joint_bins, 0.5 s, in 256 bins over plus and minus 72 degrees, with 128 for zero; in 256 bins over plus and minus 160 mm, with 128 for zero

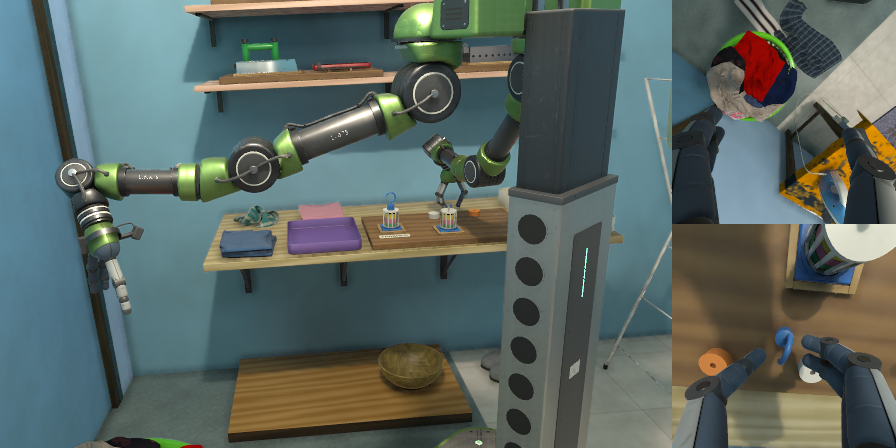R joints 25 34 65 -40 -98 -95, 579 -534 90, 0 1 -100, 45 89 1, 39, tips 0 -28 145, 12 27 147, -12 27 147. L joints 56 65 30 -36 -115 -65, 404 795 222, 0 0 -100, -100 0 0, 126, tips 0 75 145, 12 -74 147, -12 -74 147. Torso joints 619. Base. Camera -668 1106 676, 73 -62 -30, -66 -75 -4

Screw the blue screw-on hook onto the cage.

128 128 118 128 135 134 49 128 132 128 128 123 128 128 123 128 128 128 128 128 128 128 255 128 128 128 128 128 128 128 128 128 128 128 128 128
